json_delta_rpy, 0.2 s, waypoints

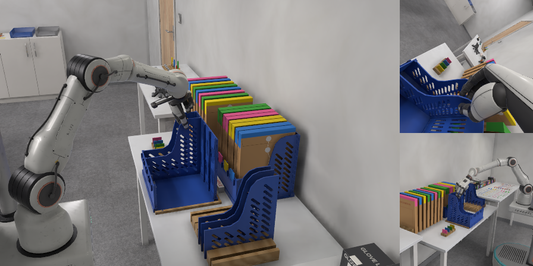R 623 516 276, 35 6 -93, -1 100 6, 14, tips 21 49 177, 34 84 178, 9 84 178, -14 57 94, -30 55 84. Base. Camera 229 -1006 958, 26 87 -42, 96 -29 0

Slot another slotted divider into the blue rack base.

{"arm": {"position": {"x": -4.8, "y": -1.3, "z": 13.6}, "thumb": {"thumb_x": 0.1, "thumb_y": -0.7, "thumb_z": 0.0}, "index": {"index_x": 0.0, "index_y": 0.1, "index_z": 0.0}, "middle": {"middle_x": 0.0, "middle_y": 0.1, "middle_z": 0.0}, "ring": {"ring_x": -0.2, "ring_y": 0.4, "ring_z": 0.2}, "little": {"little_x": 0.6, "little_y": 0.0, "little_z": 0.3}}, "base": {"forward": 0.0, "left": -0.1, "turn_left": 0.0}}
